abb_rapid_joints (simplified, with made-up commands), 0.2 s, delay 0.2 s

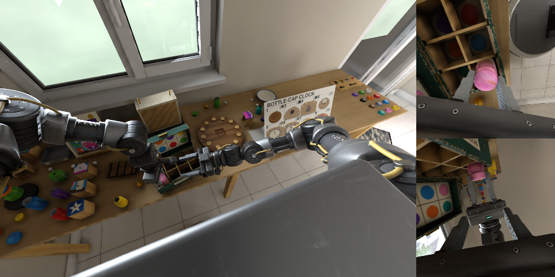R joints 46 43 -98 110 7 10 -136, 399 -19 165, 17 97 -15, -99 17 0, 64. L joints 89 7 -126 106 -55 -10 -105, 424 89 88, 0 -1 -100, -94 35 -1, 39. Torso joints 807. Base. Head -20 54. Camera 118 -25 733, 55 -20 -81, -34 -94 0
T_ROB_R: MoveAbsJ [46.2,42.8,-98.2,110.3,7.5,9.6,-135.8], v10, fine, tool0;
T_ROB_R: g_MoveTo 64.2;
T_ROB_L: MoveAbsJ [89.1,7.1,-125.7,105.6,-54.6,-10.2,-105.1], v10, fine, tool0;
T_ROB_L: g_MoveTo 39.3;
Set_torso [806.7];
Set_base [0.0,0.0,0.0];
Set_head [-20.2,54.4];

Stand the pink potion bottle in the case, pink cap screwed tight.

T_ROB_R: MoveAbsJ [46.2,42.8,-98.2,110.3,7.4,9.5,-135.8], v10, fine, tool0;
T_ROB_L: MoveAbsJ [89.0,7.2,-125.8,105.6,-54.7,-10.3,-104.9], v10, fine, tool0;
T_ROB_L: g_MoveTo 54.3;
Set_head [-20.0,54.4];
